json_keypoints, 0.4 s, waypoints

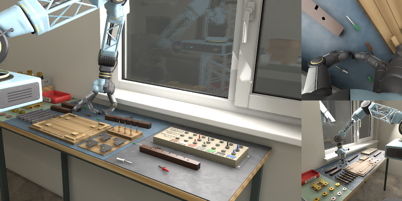R 657 79 11, -22 -1 -98, -66 74 14, 14, tips 0 -20 158, 30 124 157, 0 18 160, -30 122 159. Camera -450 -945 509, 80 53 -27, 55 -83 2
{"arm": {"points": [683.5, 80.9, 127.8, 668.4, 66.5, 8.4, 645.8, 91.8, 13.1], "thumb": [0.0, -19.9, 157.9], "index": [30.3, 124.4, 157.1], "middle": [0.0, 17.6, 160.3], "ring": [-30.3, 122.1, 159.4]}}

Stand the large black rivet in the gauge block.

{"arm": {"points": [684.0, 81.0, 119.4, 668.4, 66.0, 0.2, 645.5, 90.9, 4.9], "thumb": [0.0, -19.8, 158.5], "index": [30.3, 124.4, 157.0], "middle": [0.0, 17.7, 160.2], "ring": [-30.3, 124.5, 157.1]}}
